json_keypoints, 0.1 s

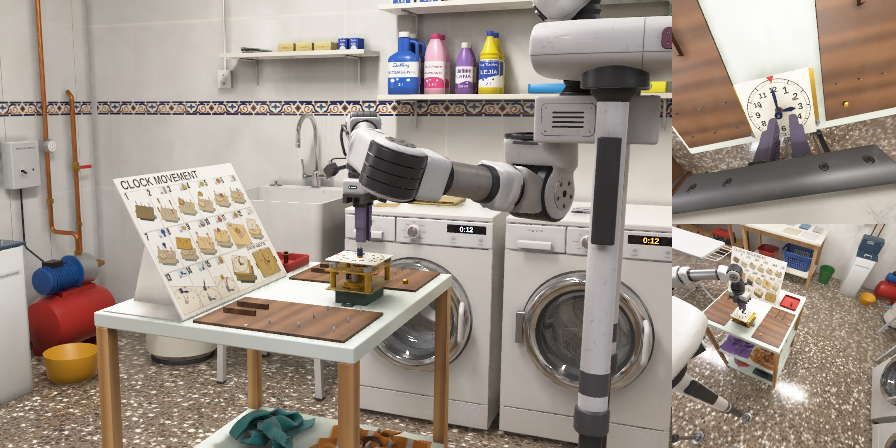R 594 -15 129, 0 0 -100, -3 -100 0, 15. Base. Camera 53 1456 403, 37 -91 -16, -93 -38 0
{"arm": {"points": [593.9, -14.5, 248.9, 594.3, 2.9, 128.9, 593.1, -32.4, 128.9]}, "base": [0.0, 0.0, 0.000]}

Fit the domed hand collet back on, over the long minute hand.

{"arm": {"points": [580.6, -50.9, 248.2, 581.0, -29.1, 128.2, 579.5, -73.1, 128.2]}, "base": [0.0, -0.2, 0.000]}
